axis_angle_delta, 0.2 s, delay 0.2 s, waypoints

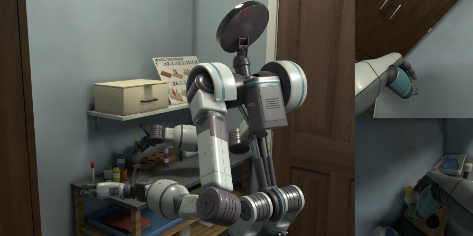R 785 199 97, 54 48 -70, 68 -74 2, 41, tips 22 27 153, 30 88 154, 6 88 155. L 332 614 98, 91 38 -18, 37 -93 -9, 22, tips 21 -37 154, 30 -80 155, 6 -79 155. Base. Camera -1296 1068 718, 86 -47 -19, -48 -88 0

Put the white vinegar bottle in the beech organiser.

right position: 0.0 0.0 -0.3; rotation: 0.94 -0.33 0.08 0.9; gripper: 2.6; thumb: 0.2 1.6 -0.3; index: 0.0 -1.0 -0.2; middle: 0.0 -0.6 -0.2
left position: 0.0 0.0 0.0; rotation: 0.86 0.49 0.12 0.4; gripper: 2.2; thumb: 0.0 0.0 0.0; index: 0.0 0.0 0.0; middle: 0.0 0.1 0.0
base: 0.0 0.0 0.0
